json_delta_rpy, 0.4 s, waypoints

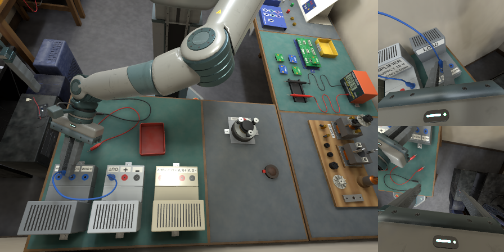R 422 -473 233, 0 0 -100, 0 -100 0, 128. L 625 -325 102, 73 -29 -62, -37 -93 0, 13. Base. Camera 757 -42 722, -43 13 -89, 1 99 14

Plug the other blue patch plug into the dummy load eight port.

{"right": {"position": {"x": 0.6, "y": -0.3, "z": -0.7}, "rotation": {"roll": -0.1, "pitch": -0.1, "yaw": 0.0}}, "left": {"position": {"x": 0.0, "y": 0.0, "z": -10.0}, "rotation": {"roll": -0.2, "pitch": 0.2, "yaw": 0.1}, "grip": 0.00}, "base": {"forward": 0.3, "left": -0.5, "turn_left": 0.0}}
